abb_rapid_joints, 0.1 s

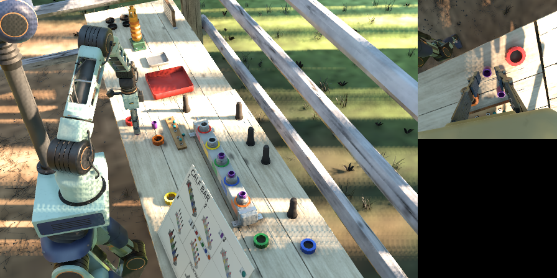R joints -63 45 9 98 -10 38 77, 211 484 44, 0 0 -100, 0 100 0, 42. Torso joints 396. Base. Camera 291 -1075 1268, 11 75 -65, 98 -19 -5
MoveAbsJ [-63.0,45.2,8.7,97.9,-10.0,37.9,77.2], vmax, fine, tool0;
g_MoveTo 41.9;
Set_torso [395.7];
Set_base [0.0,0.0,0.0];

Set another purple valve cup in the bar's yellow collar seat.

g_MoveTo 19.9;
